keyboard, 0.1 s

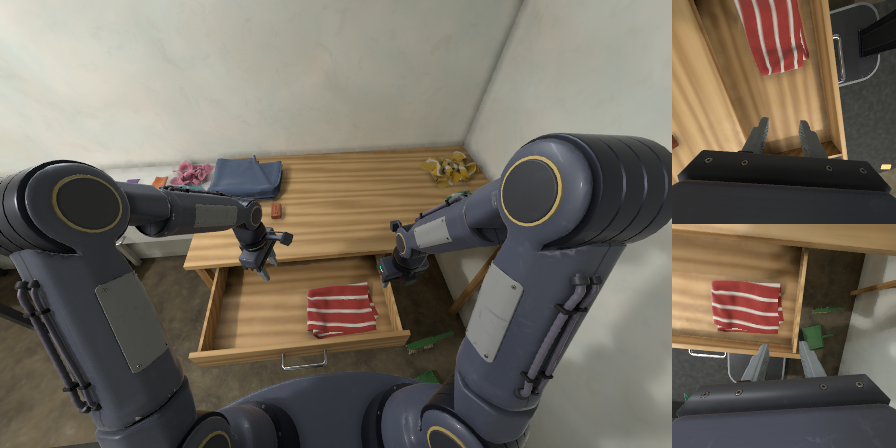R 158 641 356, -4 99 13, 96 0 27, 43. L -188 641 393, 9 100 -2, -24 0 -97, 43. Base. Head -6 49. Camera 1598, 0 75 66, 100 0 0

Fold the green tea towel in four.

B 14 0 -1.2
